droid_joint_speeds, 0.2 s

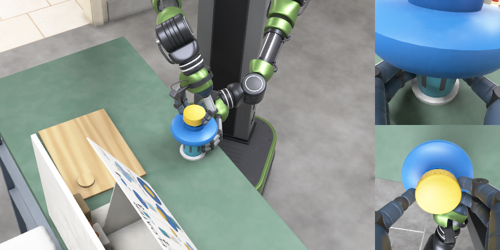R joints -25 31 74 27 -76 136, 616 84 1047, -1 -1 -100, -35 -93 1, 51, tips 0 -34 145, 12 33 147, -12 34 147. L joints -5 -2 71 98 -45 -12, 607 84 934, 96 -17 -23, -17 -99 0, 49, tips 0 33 145, 12 -33 146, -12 -33 146. Torso joints 783. Base. Camera 1685 398 2145, -67 -21 -72, -32 95 3

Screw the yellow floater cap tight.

[-0.18, -0.11, 0.19, -1.10, 0.37, 1.73, 0.72, 0.000, 0.008, 0.000, 0.000, 0.000, 0.000, 0.000, 0.000, 0.000, 0.00, 0.00, 0.00, 0.00, 0.00, 0.00, 0.73, 0.000, 0.000, 0.000, 0.000, 0.000, 0.000, 0.000, 0.000, 0.000, 0.000, 0.000, 0.000, 0.00]
